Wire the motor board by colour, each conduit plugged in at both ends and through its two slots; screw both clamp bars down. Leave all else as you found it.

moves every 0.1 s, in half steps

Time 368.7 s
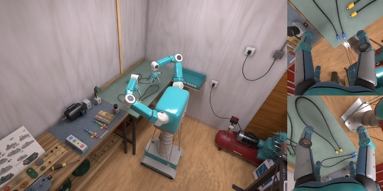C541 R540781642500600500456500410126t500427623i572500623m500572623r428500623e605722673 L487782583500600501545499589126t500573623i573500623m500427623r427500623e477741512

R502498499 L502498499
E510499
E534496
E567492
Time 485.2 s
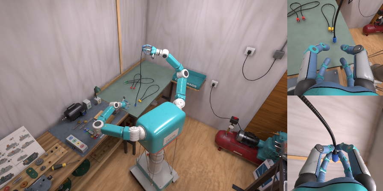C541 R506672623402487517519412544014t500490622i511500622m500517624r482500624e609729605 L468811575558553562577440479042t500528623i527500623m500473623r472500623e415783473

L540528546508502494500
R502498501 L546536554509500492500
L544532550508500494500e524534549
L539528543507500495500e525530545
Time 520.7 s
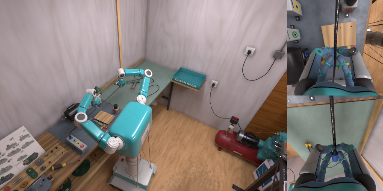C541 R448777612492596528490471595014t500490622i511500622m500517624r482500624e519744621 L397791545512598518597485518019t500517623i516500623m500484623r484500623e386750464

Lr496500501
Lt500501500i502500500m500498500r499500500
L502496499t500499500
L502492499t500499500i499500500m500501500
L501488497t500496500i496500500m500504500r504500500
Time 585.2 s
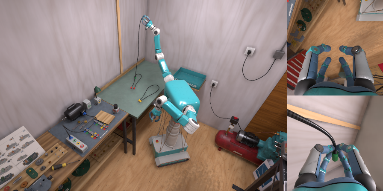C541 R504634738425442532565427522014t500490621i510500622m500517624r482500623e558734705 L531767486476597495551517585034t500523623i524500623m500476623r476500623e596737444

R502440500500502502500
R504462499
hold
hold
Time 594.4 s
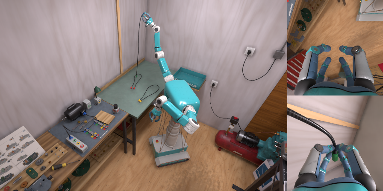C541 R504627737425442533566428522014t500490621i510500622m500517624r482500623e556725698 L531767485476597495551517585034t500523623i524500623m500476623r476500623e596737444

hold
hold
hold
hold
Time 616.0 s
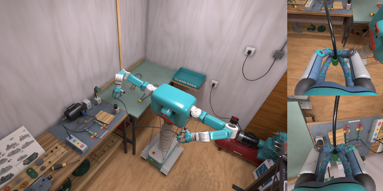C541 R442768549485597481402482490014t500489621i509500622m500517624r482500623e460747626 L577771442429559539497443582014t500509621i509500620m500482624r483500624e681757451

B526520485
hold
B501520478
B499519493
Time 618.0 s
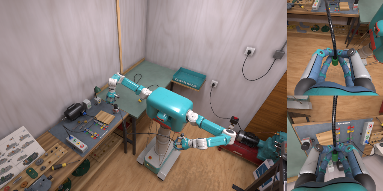C541 R432767531485597480402482488014t500489621i509500622m500517624r482500623e446747607 L569771428428559537496443582014t500509621i508500620m500482624r483500624e671757437

B509519487
B508519486
B508519486
B508519487
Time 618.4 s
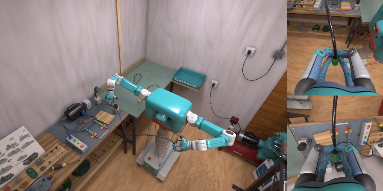C541 R429767528485597480402482488014t500489621i509500622m500517624r482500623e443747603 L567771425428559537495443582014t500509621i508500620m500482624r483500624e669757434

B507519487
B506519488
B506519488
B506519489
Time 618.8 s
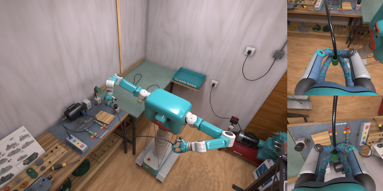C541 R427767525485597480402482488014t500489621i509500622m500517624r482500623e441747600 L565771422428559537495443582014t500509621i508500620m500482624r483500624e667757431

B504519490
B503519490
B503519493
hold
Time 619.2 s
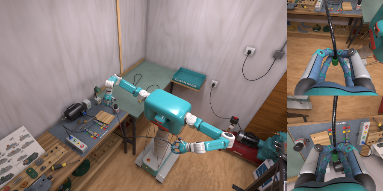C541 R426767524485597480402482488014t500489621i509500622m500517624r482500623e440747599 L563771420428559537496443582014t500509621i508500620m500482624r483500624e665757429

hold
B499518498
hold
B500518501
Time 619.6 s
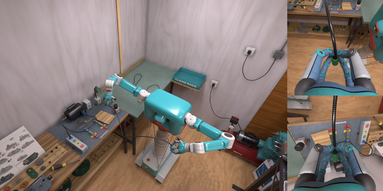C541 R426767526484597480402482489014t500489621i509500622m500517624r482500623e440747600 L562771420429559538497443582014t500509621i508500620m500482624r483500624e664757428

hold
B500518501
B501518501
hold
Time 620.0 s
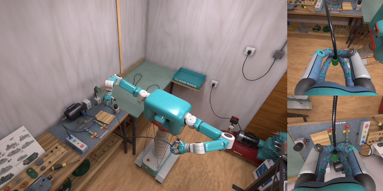C541 R425767524485597480402482489014t500489621i509500622m500517624r482500623e440747599 L562771419429559538496443582014t500509621i508500620m500482624r483500624e664757427

B501518500
B502518500
B502518499
B502518498
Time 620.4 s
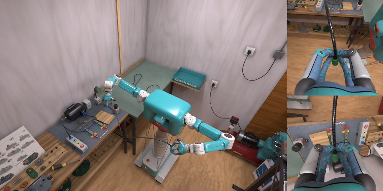C541 R425767522485597480402482489014t500489621i509500622m500517624r482500623e439747598 L561771418429559537496443582014t500509621i508500620m500482624r483500624e664757427

B502518498
B502518499
B503518499
B503518500
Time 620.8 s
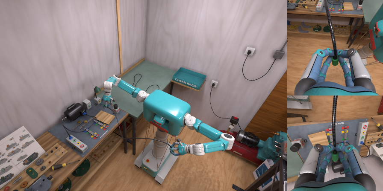C541 R423767520485597480402482488014t500489621i509500622m500517624r482500623e437747596 L561771417428559537495443582014t500509621i508500620m500482624r483500624e663757426

B503519498
B504519498
B504519498
B504519496
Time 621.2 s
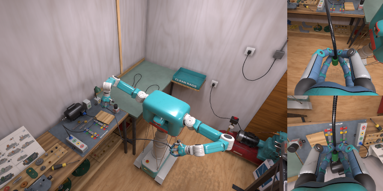C541 R422767518485597480402482487014t500489621i509500622m500517624r482500623e436747593 L560771415428559536495443582014t500509621i508500620m500482624r483500624e663757425

B504519496
B504519496
B504519496
B504519496
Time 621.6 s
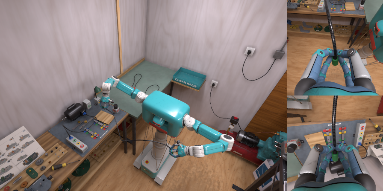C541 R421767516485597480402482487014t500489621i509500622m500517624r482500623e434747591 L559771414428559536495443582014t500509621i508500620m500482624r483500624e662757424

B504519496
B504519497
B505519497
B505519497
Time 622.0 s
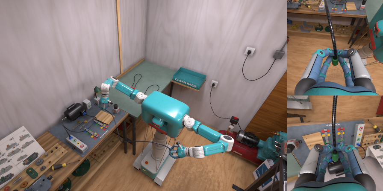C541 R419767512485597480403482486014t500489621i509500622m500517624r482500623e432747588 L559771411428559535494443582014t500509621i508500620m500482624r483500624e661757422

B504520494
B504520494
B504520495
B504520495
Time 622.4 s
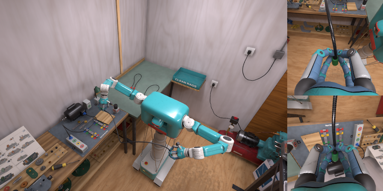C541 R418767510485597480403482486014t500489621i509500622m500517624r482500623e431747586 L558771410428559535494443582014t500509621i508500620m500482624r483500624e660757421

B504520495
B503520496
B503520496
B503520497
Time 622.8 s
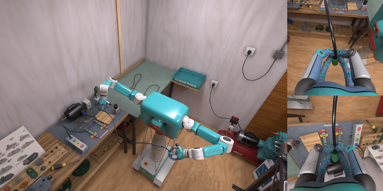C541 R417767509485597480403482486014t500489621i509500622m500517624r482500623e429747584 L557771408428559535494443582014t500509621i508500620m500482624r483500624e659757419

B503520497
B503520497
B503520497
hold
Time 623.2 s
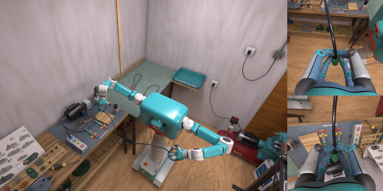C541 R416767507485597480403482486014t500489621i509500622m500517624r482500623e428747583 L556771407428559535494443582014t500509621i508500620m500482624r483500624e658757418

B501520498
B502519500
hold
B501519499
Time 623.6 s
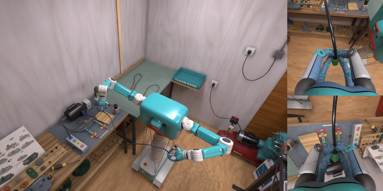C541 R416767507485597480403482486014t500489621i509500622m500517624r482500623e428747583 L555771406428559536494443582014t500509621i508500620m500482624r483500624e657757417

hold
hold
hold
B500519501
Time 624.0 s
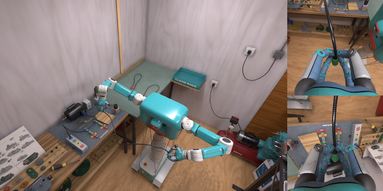C541 R416767507485597480403482486014t500490621i509500622m500517624r482500623e428747583 L555771406428559536494443582014t500509621i508500620m500482624r483500624e657757417

B502519502
B504519502
B506520500
B507520497
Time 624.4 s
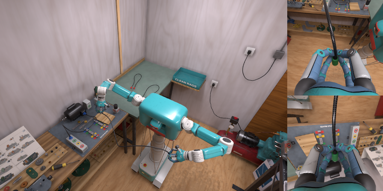C541 R414767502486597480403482484014t500489621i509500622m500517624r482500623e425747578 L556771404427559534492443582014t500509621i508500620m500482624r483500624e658757417

B507520492
B505521490
B503521490
hold
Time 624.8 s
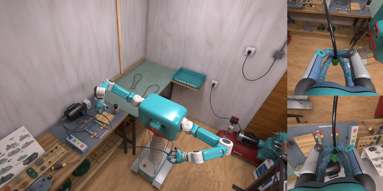C541 R413767500486597480403482485014t500490621i509500622m500517624r482500623e424747576 L554771402427559534493443582014t500509621i508500620m500482624r483500624e656757415

hold
hold
hold
hold
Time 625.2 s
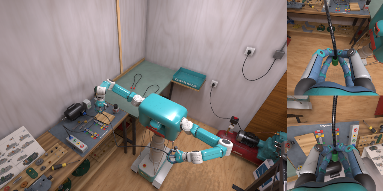C541 R413767502485597480403482486014t500490621i509500622m500517624r482500623e425747578 L553771402427559535493443582014t500509621i508500620m500482624r483500624e655757414

hold
hold
B500500500
B501500497
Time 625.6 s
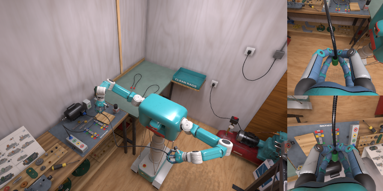C541 R413767502485597480403482486014t500490621i509500622m500517624r482500623e425747578 L553771402427559535493443582014t500509621i507500620m500482624r483500624e655757413

B503500490
B507500477
B511499464
R498498501 L497498500 B514498453
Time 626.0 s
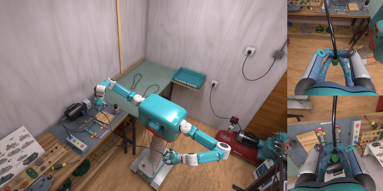C541 R410767508484597481402482492014t500490621i509500622m500517624r482500623e426747581 L543771399430559540499443582014t500509621i507500620m500482624r483500624e648757406

R498498501 B518497443
R500498503 L497498500 B521496435
B524494430
L499498501 B526492429
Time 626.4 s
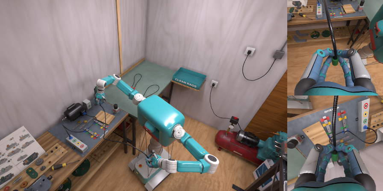C541 R406767532480597485403482514014t500490621i509500622m500517624r482500623e436748599 L512771397440559554517443581014t500509621i507500620m500482624r483500624e618758382

B527491433
R499498502 B527489441
B527487446
B527485447
